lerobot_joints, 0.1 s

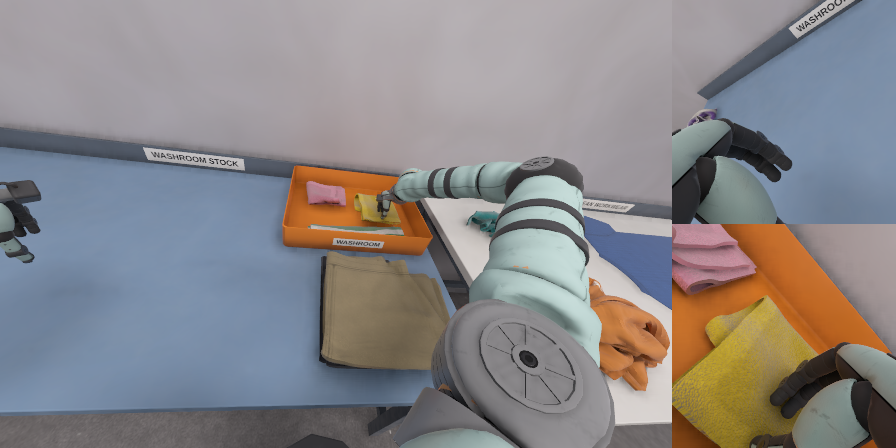R joints 95 103 -119 82 87 -31 62, 483 -658 835, 0 0 -100, 77 -63 0, 26, tips 13 20 105, 18 59 105, 3 58 105. L joints 89 42 -49 90 88 -110 92, 630 89 993, 0 0 -100, -100 2 0, 53, tips 13 -7 104, 18 -72 106, 3 -72 105. Torso joints 172. Base. Head -43 31. Camera 175 -63 1296, 49 -58 -65, -66 -73 15
{"right_j1.pos": 94.6, "right_j2.pos": 103.1, "right_j3.pos": -118.6, "right_j4.pos": 81.8, "right_j5.pos": 87.1, "right_j6.pos": -30.9, "right_j7.pos": 62.2, "right_grip.pos": 32, "right_thumb_x.pos": 12.8, "right_thumb_y.pos": 20.2, "right_thumb_z.pos": 104.8, "right_index_x.pos": 17.6, "right_index_y.pos": 58.8, "right_index_z.pos": 105.2, "right_middle_x.pos": 3.4, "right_middle_y.pos": 58.3, "right_middle_z.pos": 105.2, "left_j1.pos": 89.0, "left_j2.pos": 42.3, "left_j3.pos": -48.5, "left_j4.pos": 89.7, "left_j5.pos": 88.0, "left_j6.pos": -110.4, "left_j7.pos": 91.9, "left_grip.pos": 65, "left_thumb_x.pos": 12.5, "left_thumb_y.pos": -6.9, "left_thumb_z.pos": 104.1, "left_index_x.pos": 17.6, "left_index_y.pos": -72.1, "left_index_z.pos": 105.6, "left_middle_x.pos": 3.1, "left_middle_y.pos": -72.2, "left_middle_z.pos": 105.4, "t1.pos": 171.8, "forward.pos": 0.0, "left.pos": 0.0, "turn_left.pos": 0.0, "pan.pos": -43.0, "tilt.pos": 31.4}

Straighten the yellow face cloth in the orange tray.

{"right_j1.pos": 93.8, "right_j2.pos": 102.5, "right_j3.pos": -118.8, "right_j4.pos": 81.7, "right_j5.pos": 86.1, "right_j6.pos": -29.8, "right_j7.pos": 63.1, "right_grip.pos": 32, "right_thumb_x.pos": 13.0, "right_thumb_y.pos": 20.2, "right_thumb_z.pos": 104.9, "right_index_x.pos": 17.6, "right_index_y.pos": 58.8, "right_index_z.pos": 105.2, "right_middle_x.pos": 3.6, "right_middle_y.pos": 58.2, "right_middle_z.pos": 105.2, "left_j1.pos": 89.0, "left_j2.pos": 42.3, "left_j3.pos": -48.5, "left_j4.pos": 89.6, "left_j5.pos": 88.0, "left_j6.pos": -110.4, "left_j7.pos": 91.9, "left_grip.pos": 66, "left_thumb_x.pos": 12.6, "left_thumb_y.pos": -6.7, "left_thumb_z.pos": 104.1, "left_index_x.pos": 17.5, "left_index_y.pos": -72.7, "left_index_z.pos": 105.3, "left_middle_x.pos": 3.2, "left_middle_y.pos": -72.9, "left_middle_z.pos": 105.4, "t1.pos": 171.8, "forward.pos": 0.0, "left.pos": 0.1, "turn_left.pos": 0.0, "pan.pos": -42.9, "tilt.pos": 31.4}
